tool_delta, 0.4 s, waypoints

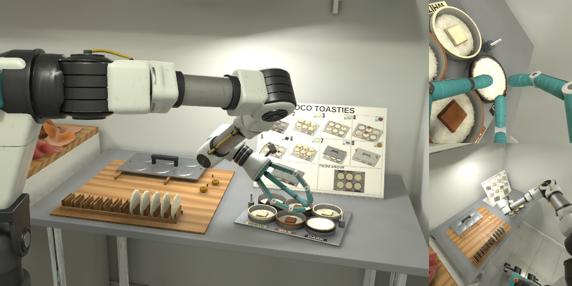R 259 584 1193, 78 51 -37, -15 -42 -89, 22, tips 0 -18 199, 15 9 199, -15 8 199. Base. Camera 1421, 0 32 95, 100 -1 0

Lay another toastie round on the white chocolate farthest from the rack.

R488521414505464549499t500500500i500500500m500500500 B500500500
